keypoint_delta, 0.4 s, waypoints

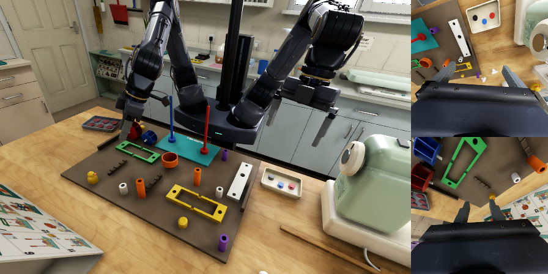R -237 343 512, -40 91 -14, 34 1 -94, 46. L 236 239 407, -12 98 -13, 71 0 -70, 110. Base. Camera 491, 4 56 83, 100 -7 0

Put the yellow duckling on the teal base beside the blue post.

R389581409542517501564516512 L500500500 B500500500
